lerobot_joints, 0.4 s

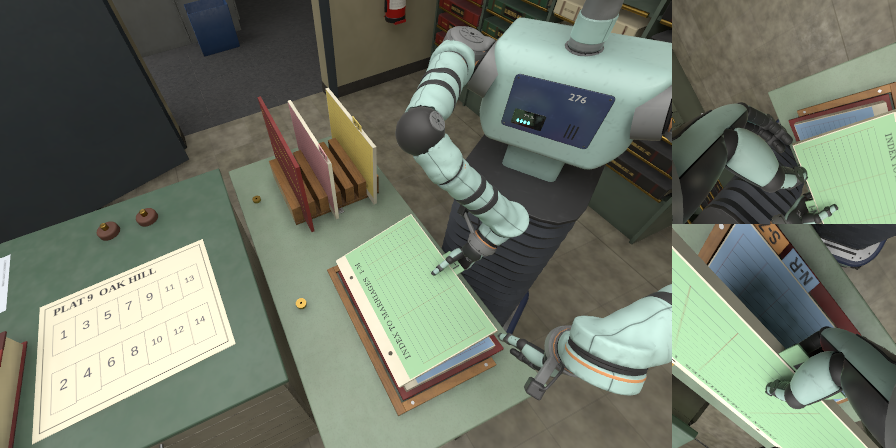R joints 98 13 -117 106 -152 97 125, 407 -65 964, 85 -48 -22, -19 12 -97, 5, tips 13 29 104, 18 46 105, 2 47 106. L joints 91 42 -86 57 156 -110 156, 546 126 1109, -20 -76 -62, 18 -65 74, 30, tips 12 -18 104, 17 -60 105, 3 -60 105. Torso joints 357. Base. Camera 860 62 1736, -45 -43 -78, -60 80 -9
{"right_j1.pos": 97.7, "right_j2.pos": 12.6, "right_j3.pos": -116.7, "right_j4.pos": 105.7, "right_j5.pos": -151.9, "right_j6.pos": 97.5, "right_j7.pos": 125.2, "right_grip.pos": 6, "right_thumb_x.pos": 12.7, "right_thumb_y.pos": 29.0, "right_thumb_z.pos": 103.8, "right_index_x.pos": 18.2, "right_index_y.pos": 46.4, "right_index_z.pos": 105.1, "right_middle_x.pos": 2.4, "right_middle_y.pos": 47.0, "right_middle_z.pos": 105.6, "left_j1.pos": 90.8, "left_j2.pos": 41.6, "left_j3.pos": -85.7, "left_j4.pos": 57.1, "left_j5.pos": 155.9, "left_j6.pos": -109.5, "left_j7.pos": 156.4, "left_grip.pos": 37, "left_thumb_x.pos": 12.5, "left_thumb_y.pos": -18.3, "left_thumb_z.pos": 104.2, "left_index_x.pos": 17.5, "left_index_y.pos": -60.5, "left_index_z.pos": 105.0, "left_middle_x.pos": 3.5, "left_middle_y.pos": -60.4, "left_middle_z.pos": 105.0, "t1.pos": 357.2, "forward.pos": 0.0, "left.pos": 0.0, "turn_left.pos": 0.0}

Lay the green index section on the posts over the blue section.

{"right_j1.pos": 98.7, "right_j2.pos": 11.0, "right_j3.pos": -115.9, "right_j4.pos": 107.0, "right_j5.pos": -151.5, "right_j6.pos": 99.6, "right_j7.pos": 126.2, "right_grip.pos": 0, "right_thumb_x.pos": 16.8, "right_thumb_y.pos": 59.5, "right_thumb_z.pos": 88.0, "right_index_x.pos": 16.2, "right_index_y.pos": 28.3, "right_index_z.pos": 96.1, "right_middle_x.pos": 3.6, "right_middle_y.pos": 37.5, "right_middle_z.pos": 101.2, "left_j1.pos": 90.7, "left_j2.pos": 41.7, "left_j3.pos": -85.7, "left_j4.pos": 57.2, "left_j5.pos": 155.9, "left_j6.pos": -109.5, "left_j7.pos": 156.4, "left_grip.pos": 37, "left_thumb_x.pos": 12.5, "left_thumb_y.pos": -17.9, "left_thumb_z.pos": 104.1, "left_index_x.pos": 17.4, "left_index_y.pos": -60.1, "left_index_z.pos": 105.1, "left_middle_x.pos": 3.5, "left_middle_y.pos": -60.6, "left_middle_z.pos": 105.1, "t1.pos": 357.3, "forward.pos": 0.0, "left.pos": 0.0, "turn_left.pos": 0.0}
